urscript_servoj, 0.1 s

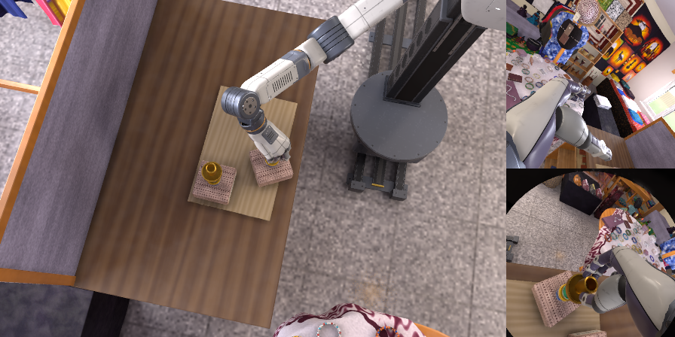R joints 47 42 13 48 55 -108 -90, 550 -544 194, 1 -1 -100, 43 90 0, 23, tips 14 26 125, 24 65 126, 6 65 126, -10 40 66, -21 39 60. L joints 52 13 -18 117 38 -74 92, 586 19 552, 25 -95 -20, -97 -25 -2, 96, tips 15 12 123, 21 -106 124, 4 -106 125, -13 -107 122, -28 -104 102. Torso joints 843. Camera 947 -542 1409, -26 -4 -96, -20 98 2
servoj([0.8180, 0.7244, 0.2252, 0.8338, 0.9617, -1.8836, -1.5635]) # right
rq_move(193) # right
set_thumb([0.014, 0.026, 0.125]) # right
set_index([0.024, 0.065, 0.126]) # right
set_middle([0.006, 0.065, 0.126]) # right
set_ring([-0.010, 0.040, 0.066]) # right
set_little([-0.021, 0.039, 0.060]) # right
servoj([0.8997, 0.2316, -0.3154, 2.0425, 0.6691, -1.2986, 1.5972]) # left
rq_move(0) # left
set_thumb([0.015, 0.012, 0.123]) # left
set_index([0.021, -0.106, 0.124]) # left
set_middle([0.004, -0.106, 0.125]) # left
set_ring([-0.013, -0.107, 0.122]) # left
set_little([-0.028, -0.104, 0.102]) # left
set_torso([0.843])

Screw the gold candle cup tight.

servoj([0.6661, 0.6912, 0.3487, 1.0568, 0.9355, -1.7852, -1.2592]) # right
rq_move(240) # right
set_thumb([0.019, 0.058, 0.113]) # right
set_index([0.021, 0.051, 0.121]) # right
set_middle([0.005, 0.051, 0.120]) # right
set_ring([-0.010, 0.040, 0.063]) # right
set_little([-0.020, 0.039, 0.057]) # right
servoj([0.8994, 0.2321, -0.3148, 2.0435, 0.6693, -1.2990, 1.5976]) # left
